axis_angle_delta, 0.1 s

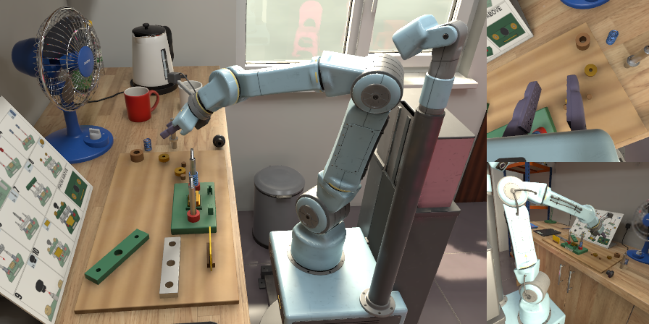R 454 -77 149, 75 -21 -63, -27 -96 0, 36. Base. Camera 358 889 664, -8 -84 -54, -100 8 1

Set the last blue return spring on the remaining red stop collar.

position: 1.3 -2.9 -1.5; rotation: 0.00 0.00 -1.00 7.0
base: 0.0 0.0 0.0
